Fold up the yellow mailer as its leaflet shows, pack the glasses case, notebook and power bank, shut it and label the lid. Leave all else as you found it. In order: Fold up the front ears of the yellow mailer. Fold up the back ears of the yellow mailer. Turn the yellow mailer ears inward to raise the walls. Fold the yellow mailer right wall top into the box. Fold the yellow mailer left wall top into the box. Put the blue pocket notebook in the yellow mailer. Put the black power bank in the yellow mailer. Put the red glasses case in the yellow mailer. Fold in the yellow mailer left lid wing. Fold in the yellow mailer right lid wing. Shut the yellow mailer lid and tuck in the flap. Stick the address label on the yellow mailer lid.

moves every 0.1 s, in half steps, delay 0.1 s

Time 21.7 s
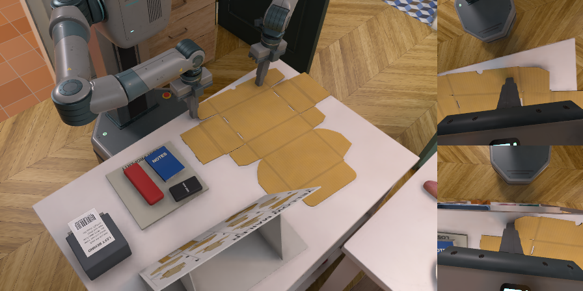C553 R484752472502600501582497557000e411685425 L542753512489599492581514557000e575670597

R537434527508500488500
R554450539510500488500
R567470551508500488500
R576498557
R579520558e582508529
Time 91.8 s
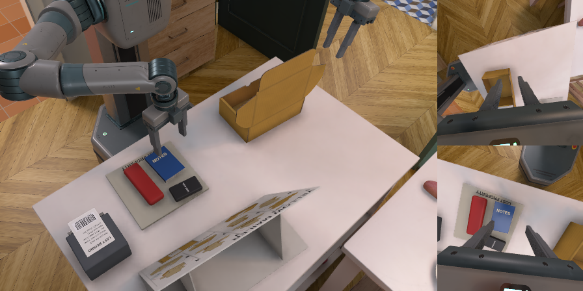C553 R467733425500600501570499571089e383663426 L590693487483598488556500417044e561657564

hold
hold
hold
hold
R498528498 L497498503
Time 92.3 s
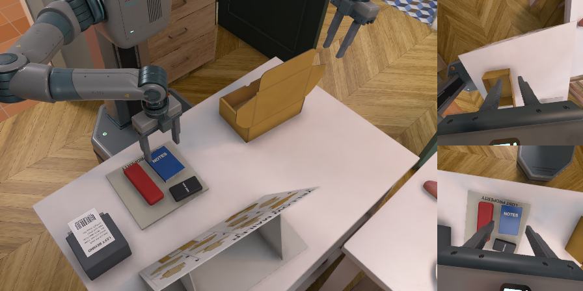C553 R463734422500600500576500565089e377665425 L590693487483598488556500417044e561657564

R495560497500502500500
R495588497e504538491
R496594499
R498576502
R499554504
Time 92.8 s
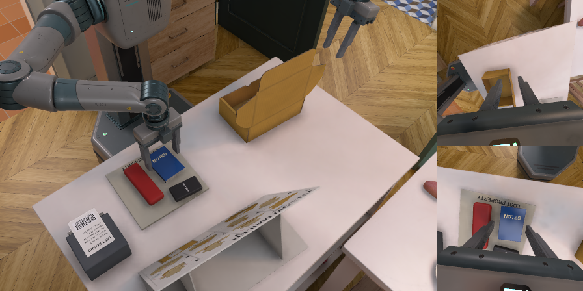C553 R462746421500600501576500564089e377669424 L590693487483598488556500417044e561657564

R501528504
R500512502498500498480
hold
hold
R498500502500500500500
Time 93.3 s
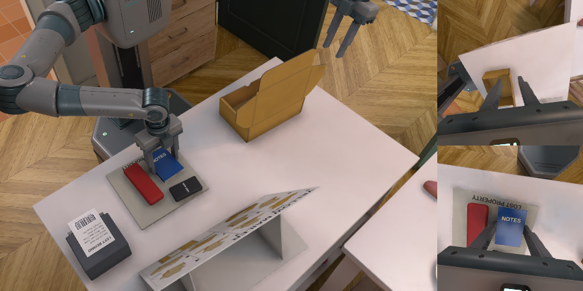C553 R462751421500600500576500564074e377672424 L590693487483598488556500417044e561657564

R498492502
R498454502500500500493
R501410504500500500504
R511376512e513444511
R527370527500498500500e530438514
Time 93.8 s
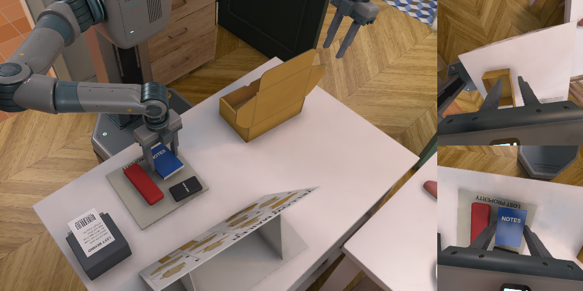C553 R462744421500600500577500564074e377671424 L590693487483598488556500417044e561657564

R554394549500484500500e558442513
R577424571500468500500e585458512
R595454587500452500500e605468513
R604474598500442500500e616478515
R608484599500438500500e625486519
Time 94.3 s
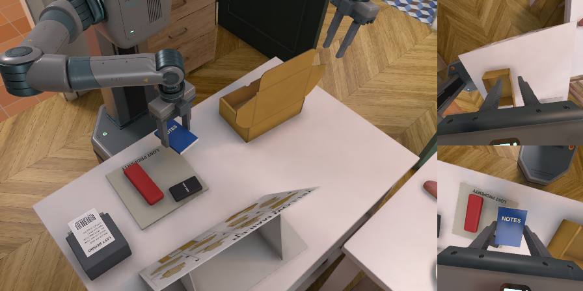C553 R477727434500600500561500579074e392659427 L590693487483598488556500417044e561657564

R611490600500436500500e626492523
R612492598500434498500e629498528
R615496593500434498500e631502534
R619500590500434498500e632506540
R620504586500434500500e633512546
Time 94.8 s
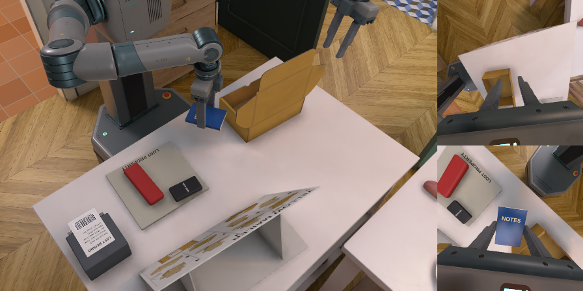C553 R497726450500600500526500597074e411658431 L590693487483598488556500417044e561657564

R621506583500434498500e633516552
R621506583500434498500e630518559
R621506583500434498500e630522567
R623506581500434498500e628522576
R623506581500434498500e625526582
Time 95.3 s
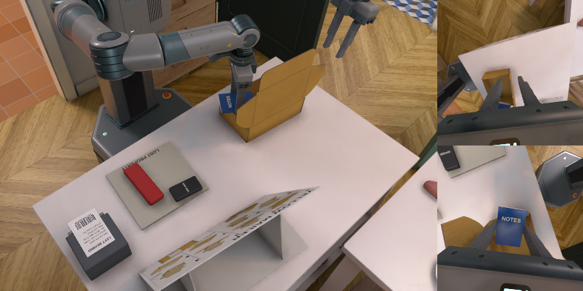C553 R521727466499600500482500598074e437660441 L590693487483598488556500417044e561656565

R623506581500436498500e623528591
R623506581500446498500e617528601
R616506576500458498500e612528606
R583504557500474498500e580522582
R546500533e546514549
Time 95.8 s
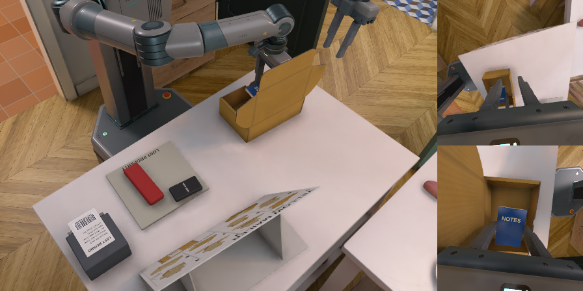C553 R545729481499600500447499585074e460664459 L590693487483598488556500417044e561656565

Re519508520
hold
hold
hold
R498536500
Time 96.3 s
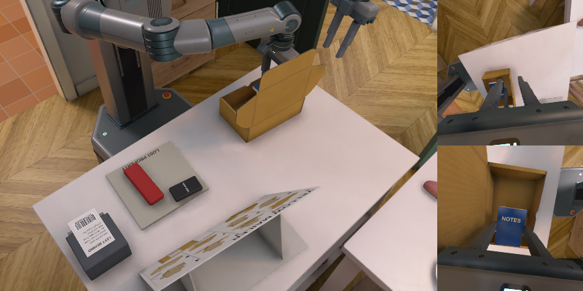C553 R549729484500600500444500583074e466665464 L590693487483598488556500417044e561656564

R498572500
R496602499500498500500e508560488
R496608499e506562488
R496592499e506554492
R496572501e505546495
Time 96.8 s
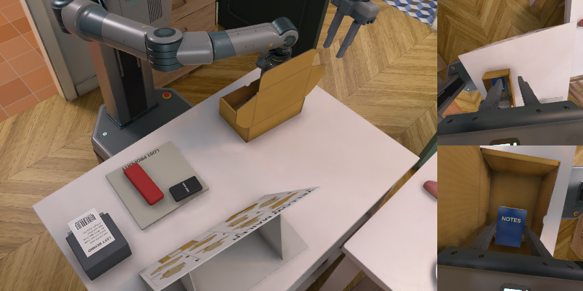C553 R549744484500600500443500582074e466672463 L590693487483598488556500417044e561656564

R496548501e506532499
R496528501
R498514500
R498504500500500500511
hold
